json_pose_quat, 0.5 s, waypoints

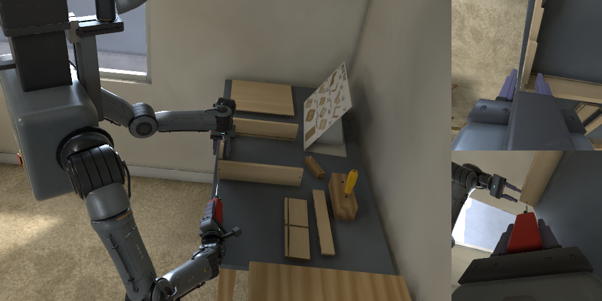R 474 -54 61, 54 84 -5, 46 -34 -82, 46. L 633 194 101, 0 0 -100, 84 -54 0, 40. Base. Camera -121 -1002 1192, 43 67 -61, 87 -49 8
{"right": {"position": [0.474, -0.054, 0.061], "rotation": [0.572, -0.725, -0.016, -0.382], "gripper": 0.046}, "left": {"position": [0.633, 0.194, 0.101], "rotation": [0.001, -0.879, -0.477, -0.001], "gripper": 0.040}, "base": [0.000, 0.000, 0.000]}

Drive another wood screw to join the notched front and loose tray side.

{"right": {"position": [0.474, -0.054, 0.062], "rotation": [0.573, -0.725, -0.016, -0.383], "gripper": 0.036}, "left": {"position": [0.634, 0.195, 0.022], "rotation": [-0.003, -0.881, -0.473, 0.000]}}
